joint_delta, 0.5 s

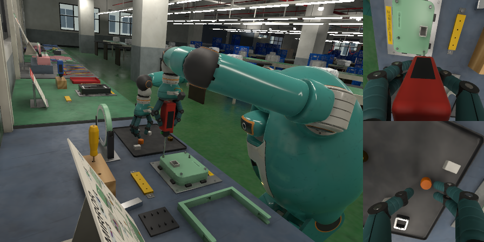R joints 91 61 -73 81 89 -82 -10, 571 -257 54, 1 -1 -100, 63 78 0, 36, tips 0 -27 146, 12 27 147, -12 26 147. L joints 119 31 -79 87 -78 88 115, 458 -55 187, 2 0 -100, 83 55 1, 36, tips 0 26 145, 12 -27 146, -12 -27 146. Torso joints 438. Base. Camera 447 816 483, -5 -95 -31, -100 2 9

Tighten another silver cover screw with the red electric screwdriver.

R500500500500500500500499t500500500i500500500m500500500 L500502501498506502511485t500473490i500521493m500521493 B500500500
